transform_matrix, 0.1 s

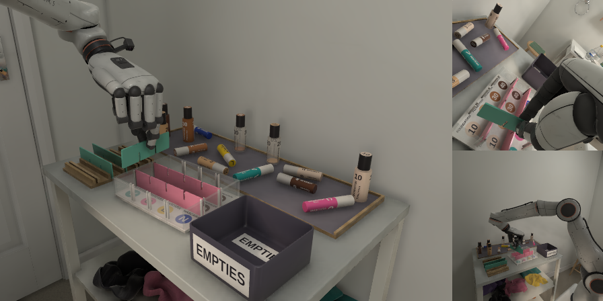R 567 150 919, -2 -15 -99, 7 -99 14, 0, tips 21 58 176, 24 75 178, 9 64 89, -14 60 80, -31 59 72. Base. Camera 115 -455 1200, 71 60 -38, 65 -76 1
matrix: 0.997 0.072 -0.017 0.567 0.069 -0.987 -0.146 0.150 -0.027 0.145 -0.989 0.919; gripper: 0.000; thumb: 0.021 0.058 0.176; index: 0.024 0.075 0.178; middle: 0.009 0.064 0.089; ring: -0.014 0.060 0.080; little: -0.031 0.059 0.072
base: 0.000 0.000 0.000

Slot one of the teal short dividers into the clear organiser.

matrix: 0.998 -0.038 -0.046 0.573 -0.044 -0.988 -0.147 0.134 -0.040 0.149 -0.988 0.913; thumb: 0.026 0.093 0.158; index: 0.031 0.039 0.159; little: -0.030 0.059 0.072
